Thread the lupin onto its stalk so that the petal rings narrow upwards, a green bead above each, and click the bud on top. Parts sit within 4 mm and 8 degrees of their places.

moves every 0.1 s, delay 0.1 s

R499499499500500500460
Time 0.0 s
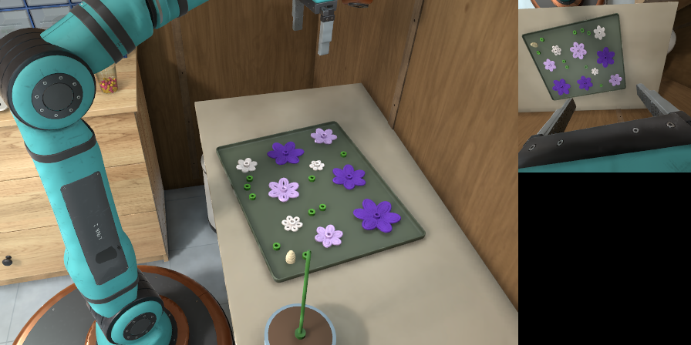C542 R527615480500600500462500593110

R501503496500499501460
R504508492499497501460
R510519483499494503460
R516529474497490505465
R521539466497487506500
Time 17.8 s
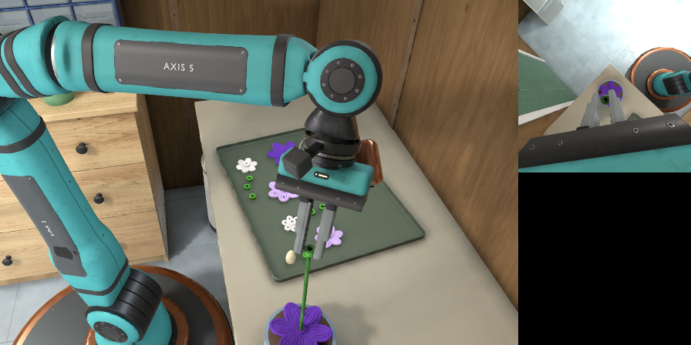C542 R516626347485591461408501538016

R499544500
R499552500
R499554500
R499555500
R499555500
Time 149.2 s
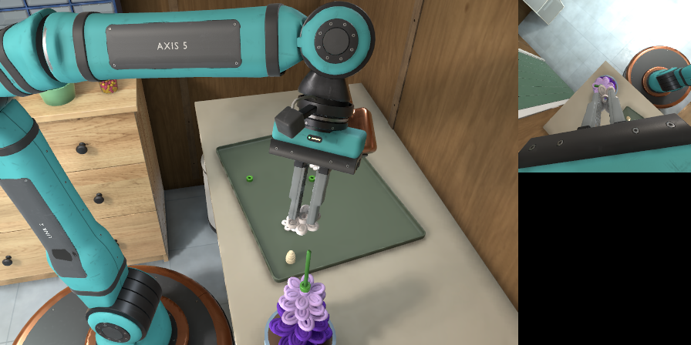C542 R514617356485591461408501538014

hold
hold
R501500490
R503502481
R504505475
R503507476
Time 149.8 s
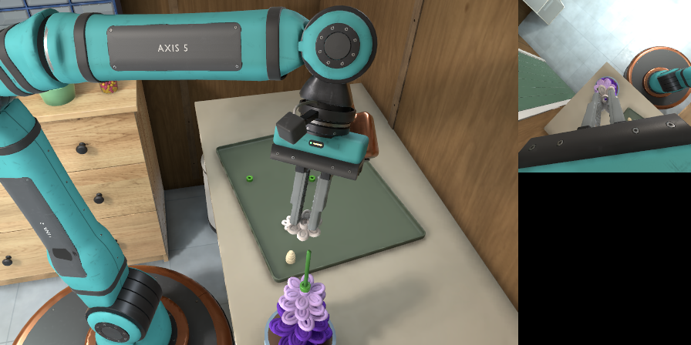C542 R515618351484591461408501538014

R501509484
R500512491
R500515498
R499518500
R499528501
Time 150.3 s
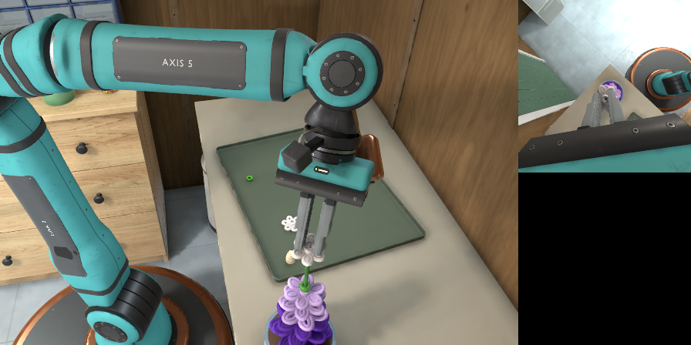C542 R516623347484591461408501538014

R499538500
R499543500
R499538500
R499527500
R499516500
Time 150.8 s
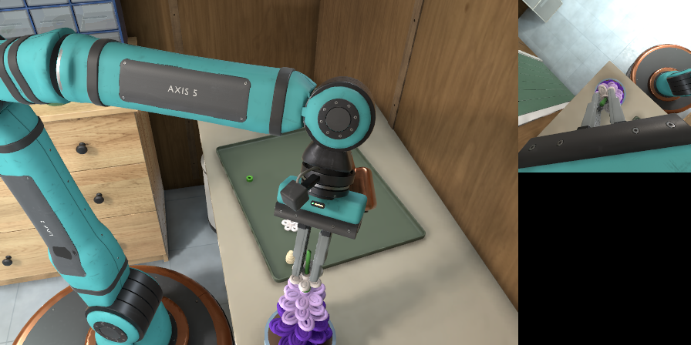C542 R516639347484591461408501538014

R499507500
R499502500500500499511
R499500500
hold
hold
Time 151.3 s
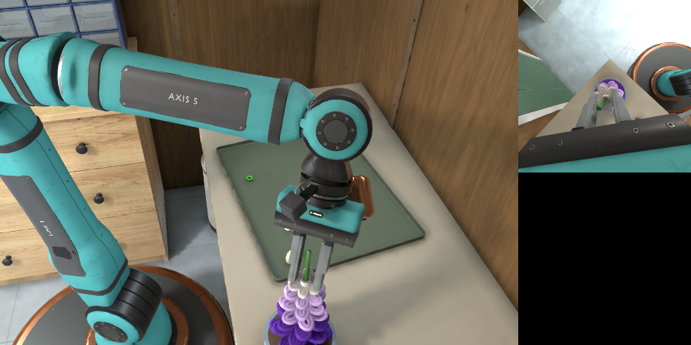C542 R516641347485591461408501538025

hold
hold
R498494506500500500507
R497488514
R499484529
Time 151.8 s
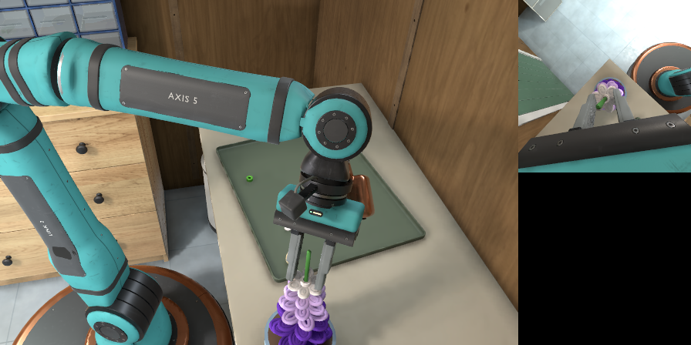C542 R516640348485591461408501538032

R502484543
R506490556
R508497564
R508509566
R508520565
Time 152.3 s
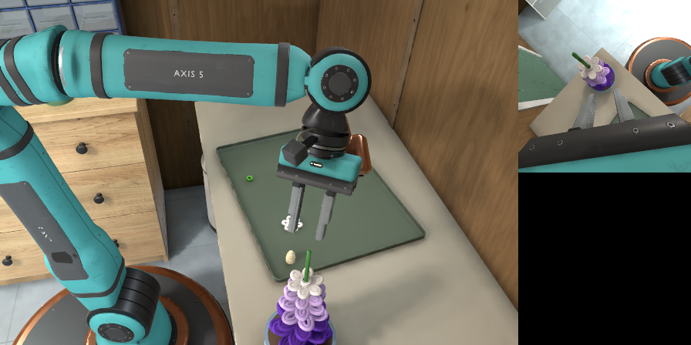C542 R518637371485590460408502538032

R508529562
R508533561501500500497
R508535561501500500496
R508535560
R508536560501500500497
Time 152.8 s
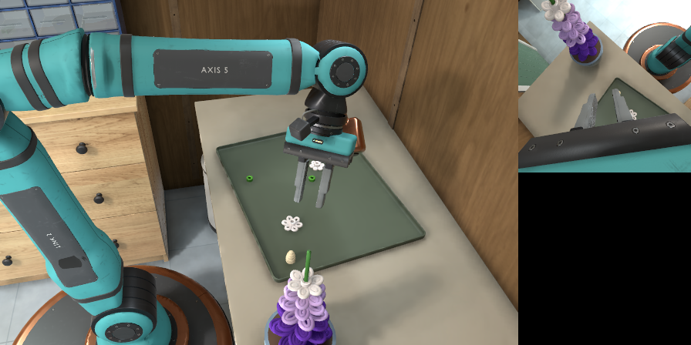C542 R522650397485590460408502538028

R508536560
R508535560
R509536561
R509536560
R509536560
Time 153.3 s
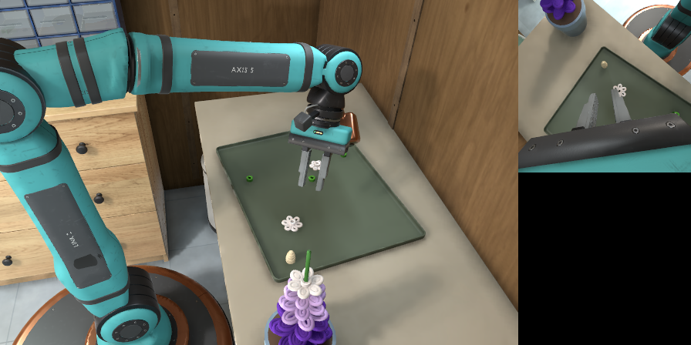C542 R526665422485590460407502538025

R508535560
R508535560
R508534558
R508532555
R506526544
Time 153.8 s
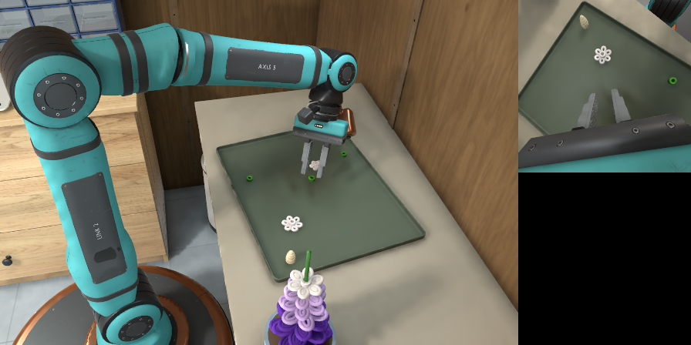C542 R530680447485590460407502538025

R504519531
R502510516
hold
R500500501
hold
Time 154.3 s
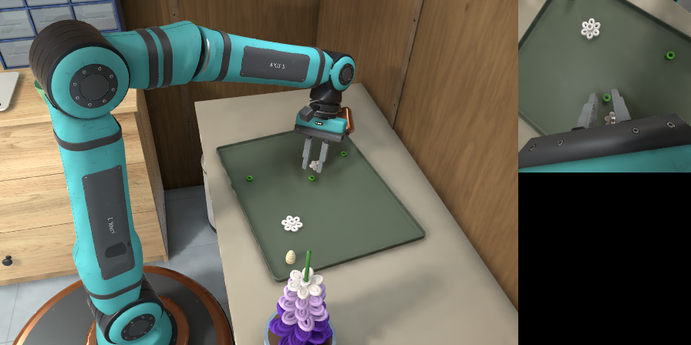C542 R531685456485591460408501538025

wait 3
R500499499
hold
hold
R500505499500500500497
R499511499500500500496
R499516498
R499516499
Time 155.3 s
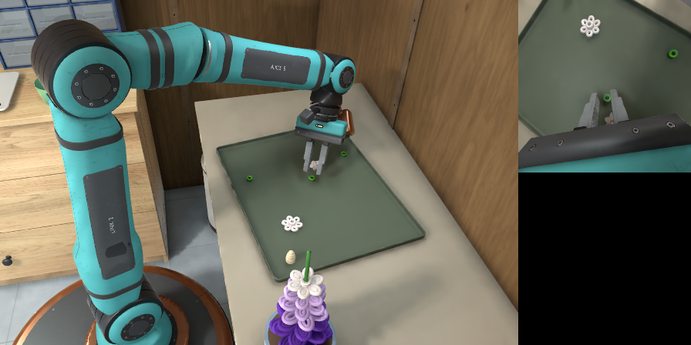C542 R531689455485591460408501538021

R499513499
R499510499
hold
R499502499
hold
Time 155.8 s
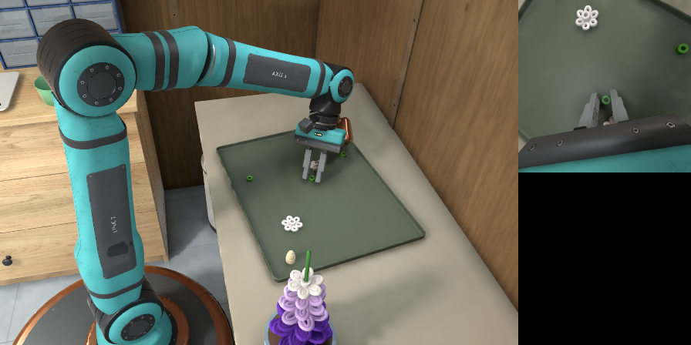C542 R531693455485591460408501538021

R499499500501500500497
R499499500501500500496
hold
R500499499500500500497
hold
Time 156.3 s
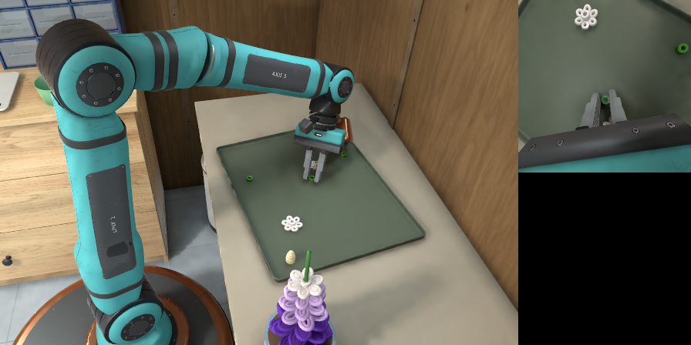C542 R531693455485591461408501538015

hold
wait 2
R499489499
R499478498
R498464492
R497457484
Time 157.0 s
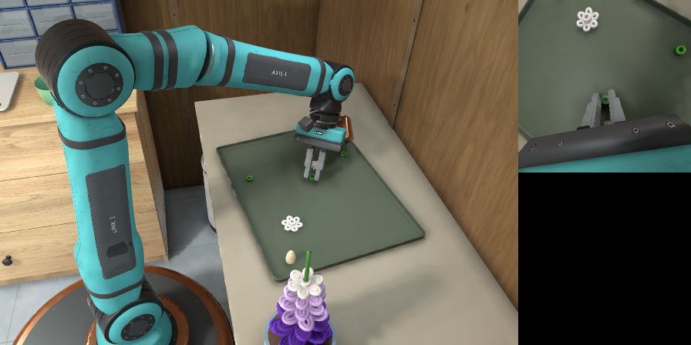C542 R531689455485591461408501538015

R495457471
R494459459
R493462450
R492463445
R491463444
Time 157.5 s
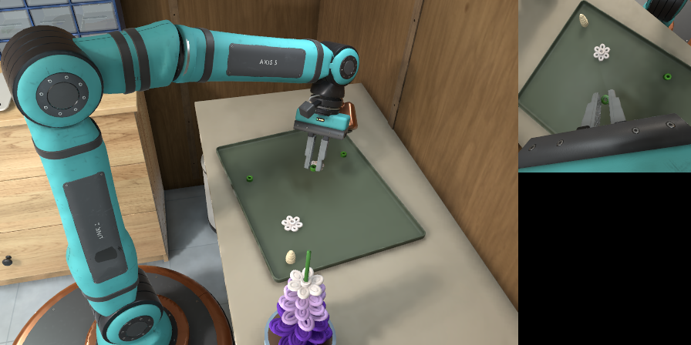C542 R529672441485591461408501538015

R492463444
R492462444
R492462444
R491462444
R491463444
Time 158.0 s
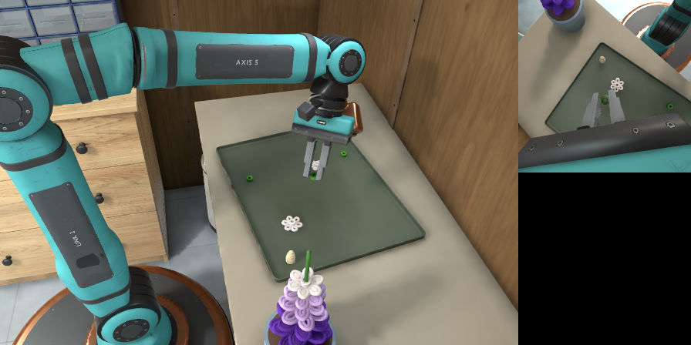C542 R526656417485591462408501538015

R492462444
R492462444
R492462444
R492463444
R492462444
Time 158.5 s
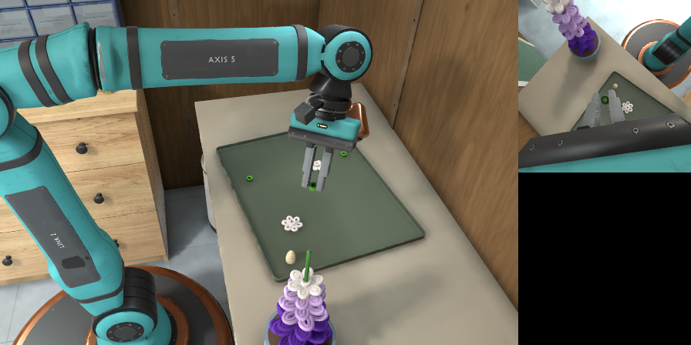C542 R523640393485591462408501538015

R491462444
R492463443
R492465443
R492469443
R492472446
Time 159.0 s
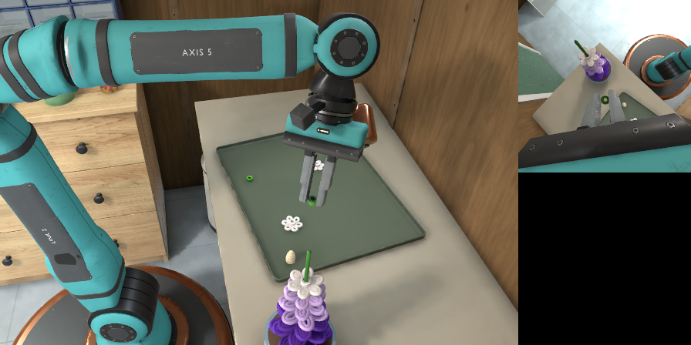C542 R519625369485591462408501538015

R493480456
R495486468
R497493482
hold
hold
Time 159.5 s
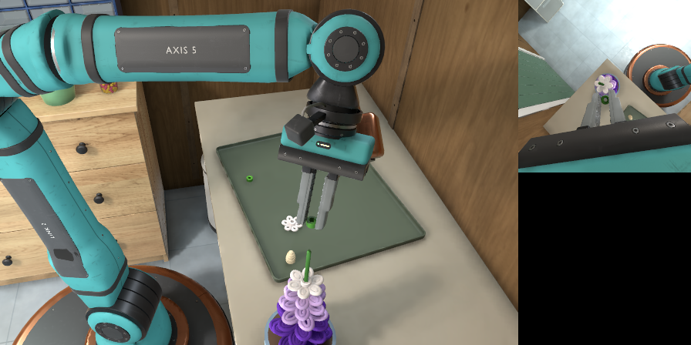C542 R517618354485591462408501538015

hold
hold
hold
R499499501
hold
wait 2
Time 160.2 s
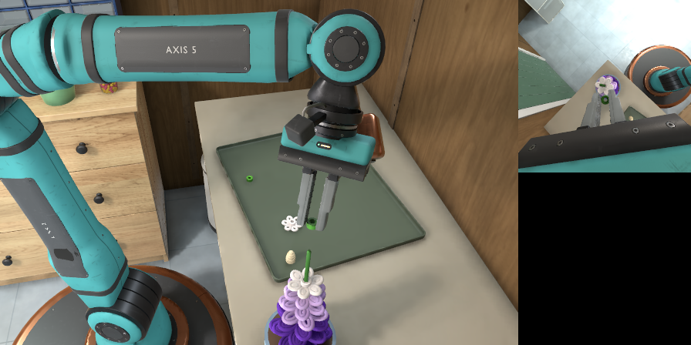C542 R517618354485591461408501538015

R496501490
R495502481
R494506478
R495509483
R497513490
R498515496
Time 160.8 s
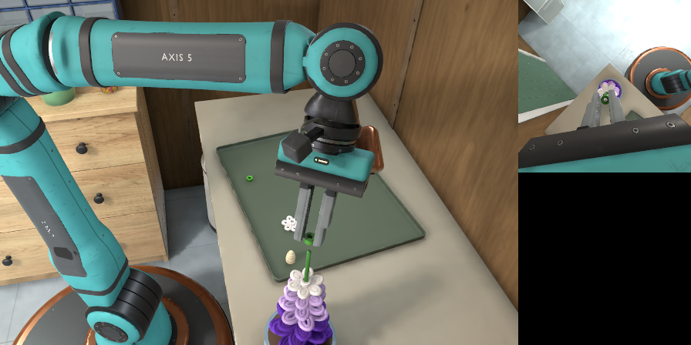C542 R516621347485591461408501538015

R499522499
R499528500
R498536500500500500497
R498537500500500500509
R498529500
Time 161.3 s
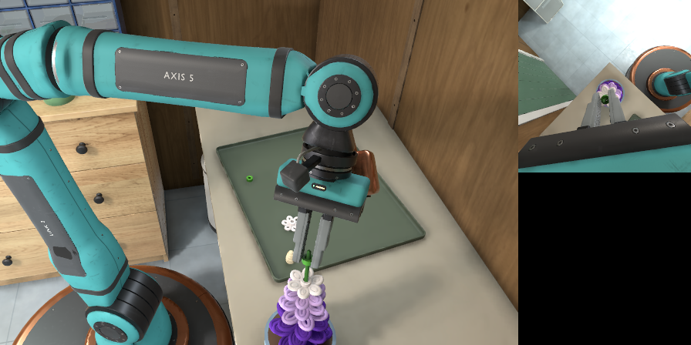C542 R516632347485591461408501538015

R499519501
hold
R499503500500500500510
R498500500
hold
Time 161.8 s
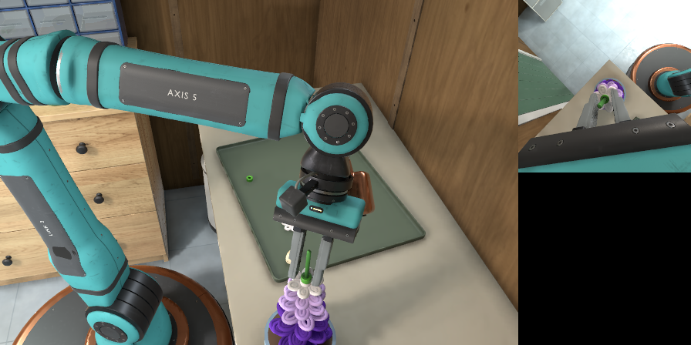C542 R516639347485591461408501538025

hold
hold
R498494505500500499507
R498489512
R499484527
R502484540500500500500
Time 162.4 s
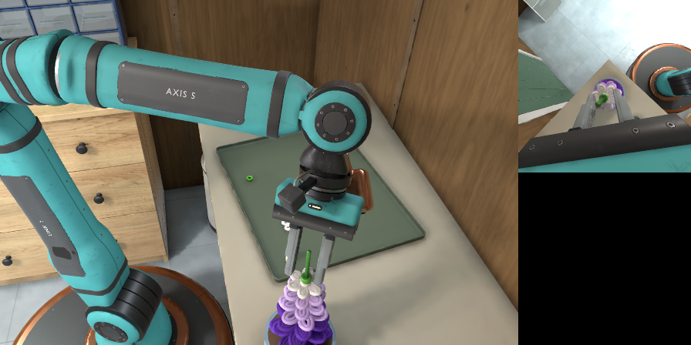C542 R515637349485591461408501538032

R504490552
R505500559
R504514560
R502527557
R500538552
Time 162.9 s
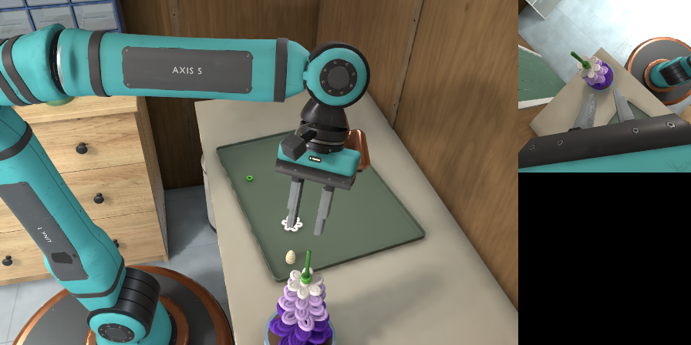C542 R517637371485590460408502538032

R499544549501500500497
R499548548501500500496
R499549547
R498549546501500500497
R498548546
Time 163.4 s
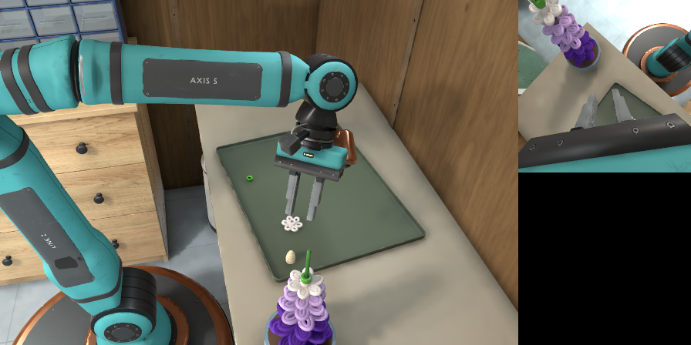C542 R518656392485590460407501538025

R498548546
R499548546
R499547545
R499543542
R499534533
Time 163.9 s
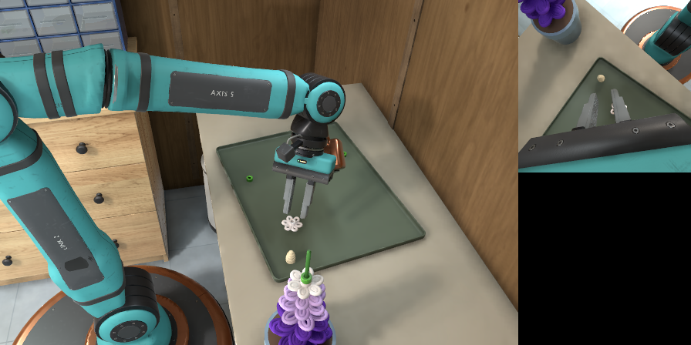C542 R517676412485590460407501538025

R498524523
R498513513
hold
hold
hold
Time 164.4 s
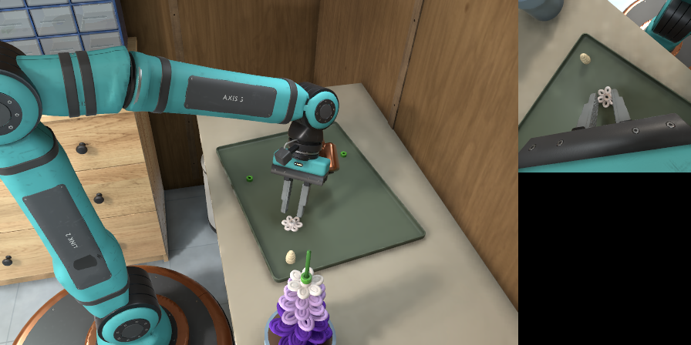C542 R517684420485591460407501538025

hold
R500505499500500500497
R499511498500500500496
R499515498
R499515498
R499513499
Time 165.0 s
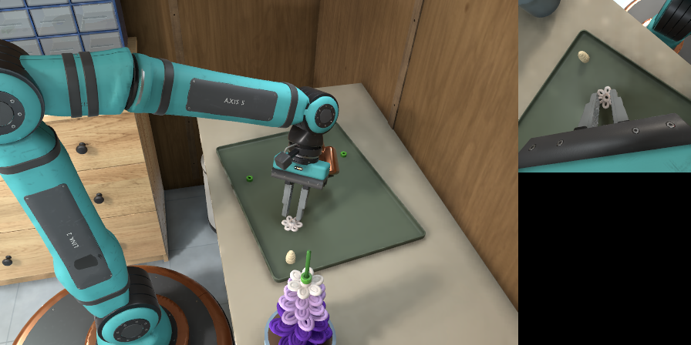C542 R517688419485591461408501538021

R499510500
R499506500
hold
hold
R499499500500500500497
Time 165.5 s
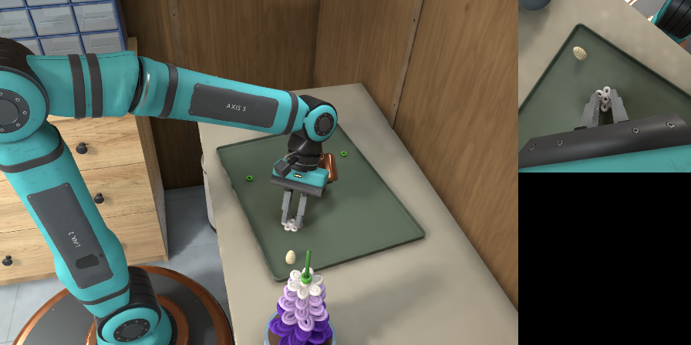C542 R517691419485591461407501538021

hold
R499499500500500500497
hold
R500499499500500500497
hold
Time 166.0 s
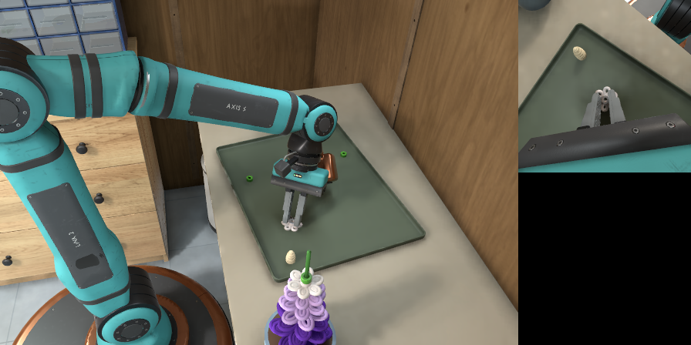C542 R517691419485591461407501538015

hold
R499499500500500500496
R499499500500500500509
hold
R499499500500500500497
R499499500500500500509
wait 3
R499489499
R499477498
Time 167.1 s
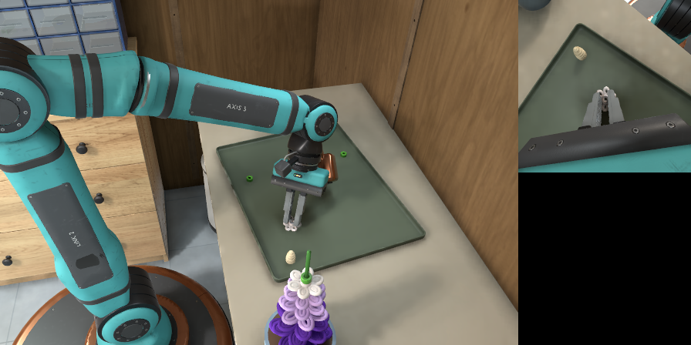C542 R517691419485591460407501538013

R499461492
R499450484
R499445472
R499445462
R499447456
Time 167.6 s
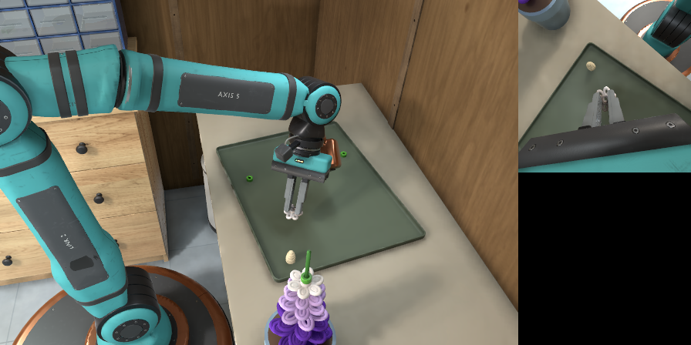C542 R517674413485591461407501538013

R498447454
R498447454
R498447454
R499448454
R499448453
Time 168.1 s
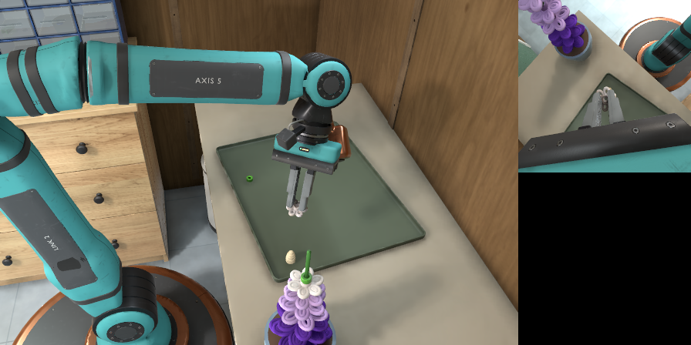C542 R517652394485591461408501538013

R499448453
R498448453
R499449452
R499451450
R499456448
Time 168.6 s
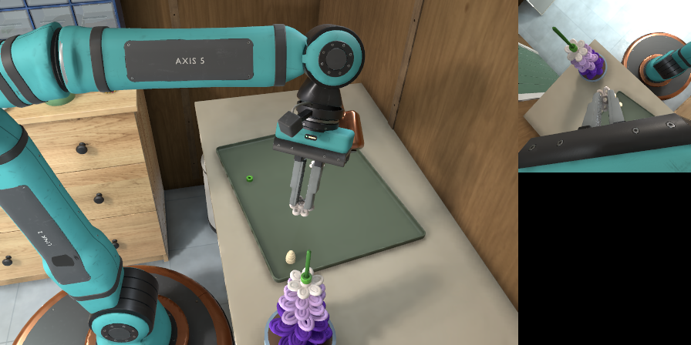C542 R516630374485591461408501538013

R499463449
R499473457
R499483468
R499492481499500500500
hold
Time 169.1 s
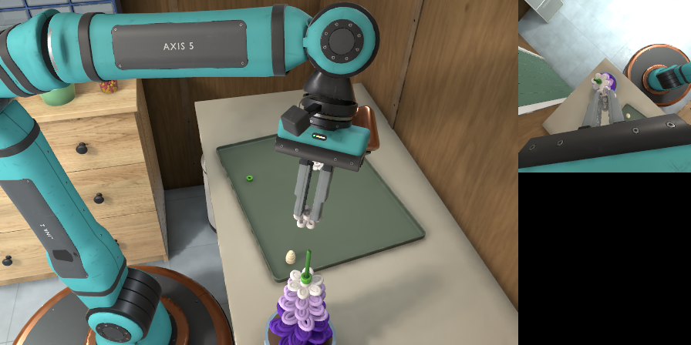C542 R516617356485591461408501538013

hold
R499499500
hold
R499499498
R498500490
R498501481
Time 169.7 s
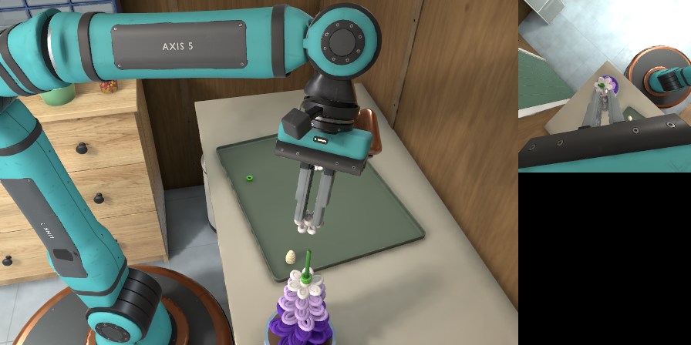C542 R516617354485591461408501538013

R498505478
R499508480
R499512488
R499513494
R499518499
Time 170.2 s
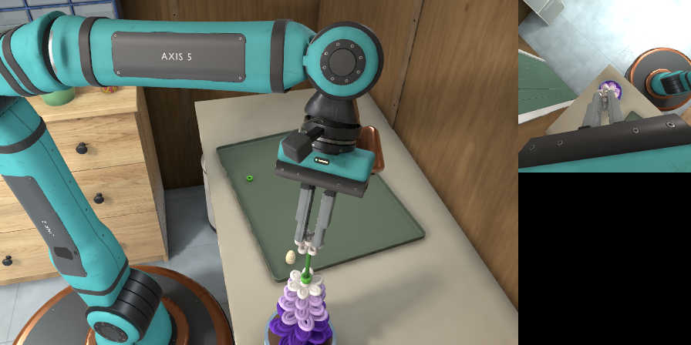C542 R516620347485591461408501538013

R498524500
R499531500
R499533500
R499529500
R499518500
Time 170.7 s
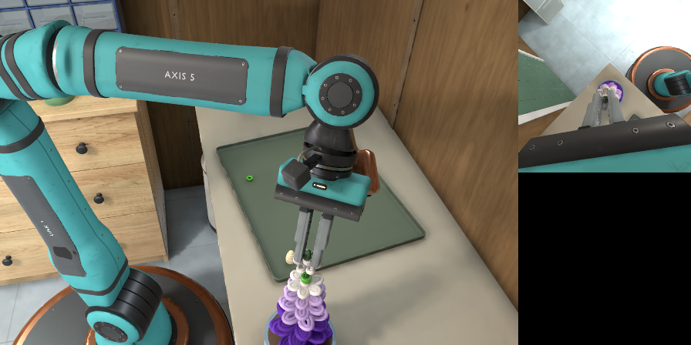C542 R516632347484591460408501538013

R499509500
R499504500500500499512
hold
hold
hold
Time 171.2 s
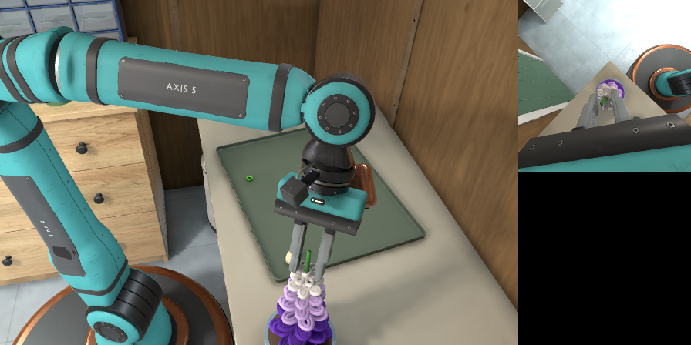C542 R516635347485591460408501538025

hold
hold
R497494505500500500507
R497488513
R499484527
R502484540
